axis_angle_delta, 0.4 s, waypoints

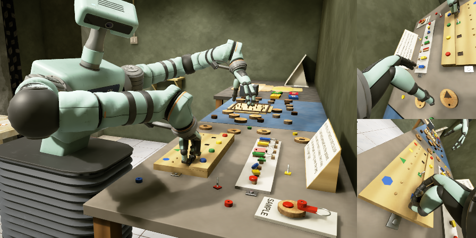R 527 -120 815, 0 0 -100, 21 98 0, 0, tips 15 30 90, 16 44 91, 6 38 53. L 594 251 930, 0 0 -100, -71 70 0, 81, tips 13 10 103, 18 -89 104, 3 -90 105. Base. Camera 776 -846 1118, -35 91 -23, 93 37 1

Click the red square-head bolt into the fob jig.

right position: 0.0 0.0 0.0; gripper: 0.8; thumb: -0.1 -0.6 0.0; index: -0.1 0.9 0.0; middle: 0.0 -0.1 0.5
left position: 0.0 0.0 -0.1; rotation: -0.24 0.97 -0.08 0.1
base: 0.0 0.0 0.0
